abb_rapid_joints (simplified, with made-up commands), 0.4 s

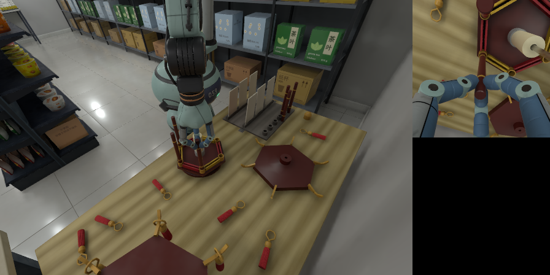R joints 49 31 120 5 25 -129, 272 -331 167, 0 -3 -100, 26 97 -3, 6, tips 0 -12 145, 10 6 144, -8 5 145. Torso joints 317. Base. Camera 544 -612 562, -47 55 -69, 81 59 -8
MoveAbsJ [49.2,30.6,119.8,5.2,25.4,-128.8], v10, fine, tool0;
g_MoveTo 6.2;
Set_thumb [0.0,-12.2,145.1];
Set_index [9.7,5.6,144.4];
Set_middle [-8.5,4.8,144.8];
Set_torso [317.5];
Set_base [0.0,0.0,0.0];

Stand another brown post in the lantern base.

MoveAbsJ [49.2,30.8,119.7,5.4,25.5,-128.9], v10, fine, tool0;
g_MoveTo 10.7;
Set_thumb [0.0,-15.7,145.6];
Set_index [12.7,7.4,145.0];
Set_middle [-11.3,6.6,145.3];
